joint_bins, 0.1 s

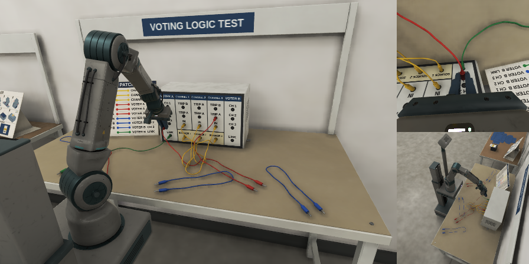R joints 28 17 32 115 -23 21 19, 601 0 115, 51 2 -86, -2 100 1, 10. Torso joints 454. Base. Camera -413 -493 544, 88 28 -39, 29 -96 -4

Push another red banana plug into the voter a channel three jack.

127 131 128 124 127 130 128 0 128 128 128 128
